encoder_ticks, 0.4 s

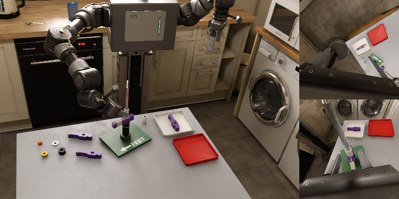R joints 96 31 -114 70 -53 60 -156, 561 -181 192, -35 68 -64, 89 46 0, 50. L joints 153 37 -124 122 -72 45 -141, 401 279 428, 0 0 -100, 78 -63 0, 110. Torso joints 718. Camera 1638 -355 1050, -78 22 -58, 22 97 7
3136,2403,750,2843,1442,2727,270,50,3794,2467,634,3438,1232,2561,439,110,718

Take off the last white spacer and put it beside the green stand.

3097,2405,789,2883,1463,2668,305,50,3794,2467,634,3438,1232,2562,440,110,718
